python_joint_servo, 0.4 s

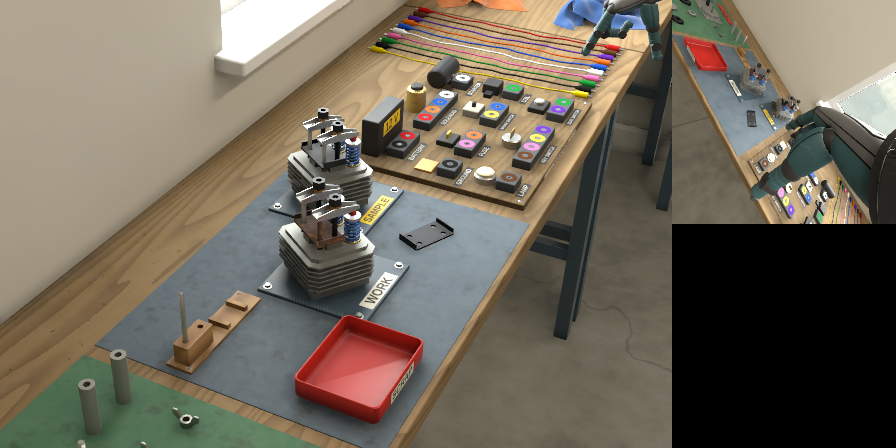R joints 42 -12 -15 103 30 69 -64, 309 -244 317, 0 0 -100, 100 0 0, 61, tips 13 -11 103, 13 89 104, 5 36 62. Torso joints 498. Base. Camera 548 1112 887, 10 -83 -55, -99 -13 2
arm.servo_j([0.738, -0.207, -0.267, 1.802, 0.517, 1.211, -1.114])
arm.gripper.move(0.061)
arm.move_thumb(0.013, -0.011, 0.103)
arm.move_index(0.013, 0.089, 0.104)
arm.move_middle(0.005, 0.036, 0.062)
torso.move(0.498)
base.move(0.000, 0.000, 0.000)

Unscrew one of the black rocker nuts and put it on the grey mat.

arm.servo_j([0.737, -0.204, -0.265, 1.800, 0.517, 1.210, -1.111])
arm.move_thumb(0.013, -0.010, 0.103)
arm.move_index(0.014, 0.089, 0.104)
base.move(0.063, 0.040, -0.117)
